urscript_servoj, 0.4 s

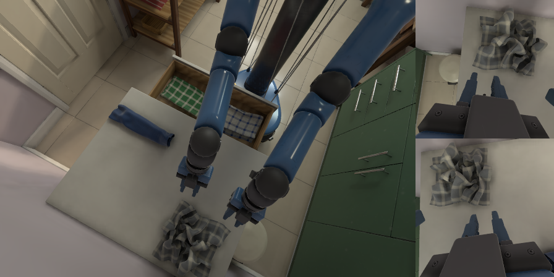R joints -13 54 44 -3 -68 7, 807 -68 880, 50 6 -86, 11 -99 -1, 30. L joints -9 56 39 -3 -65 5, 823 96 880, 50 -4 -87, -8 -100 0, 32. Torso joints 587. Base. Camera 826 -50 1521, -30 -6 -95, -45 89 8
servoj([-0.2219, 0.9369, 0.7688, -0.0583, -1.1851, 0.1181]) # right
rq_move(173) # right
servoj([-0.1650, 0.9834, 0.6739, -0.0455, -1.1354, 0.0932]) # left
rq_move(169) # left
set_torso([0.587])
set_base([0.000, 0.000, 0.0000])

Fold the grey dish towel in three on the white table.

servoj([-0.2219, 0.9314, 0.7822, -0.0566, -1.1918, 0.1167]) # right
servoj([-0.1655, 0.9787, 0.6858, -0.0474, -1.1427, 0.0944]) # left
set_base([0.044, 0.003, 0.0022])
